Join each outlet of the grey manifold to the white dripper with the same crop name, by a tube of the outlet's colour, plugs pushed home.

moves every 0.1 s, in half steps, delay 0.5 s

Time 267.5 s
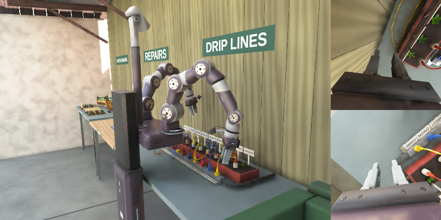C510 R570620538481597511505490599032e549507552 L556600745523597511425525439032e502507698

L505536503498500503500
L510562506497500505500
L511582509495500509500
L506592506494500515500
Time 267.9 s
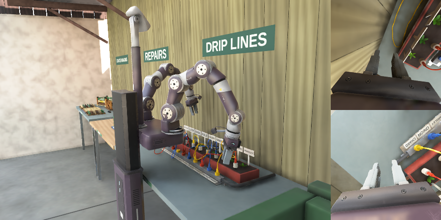C510 R572620538480597511505490599032e549507552 L558601746522597511425524439032e502507698

L502594501492500518497
L497592498491500520500
L494586499492500518500
L496578500494500510500
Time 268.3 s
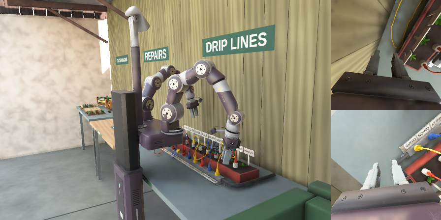C510 R571620538480597511505490599032e549507552 L559609746519598510424521438032e506512701

L498572499
L498566499
L497562501
L497548501
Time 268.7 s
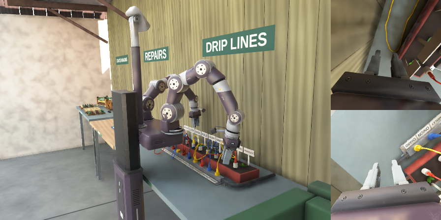C510 R571620538480597511505490599032e549507552 L560630747506600503422506438029e516529708

L498530499
L500514500
hold
hold
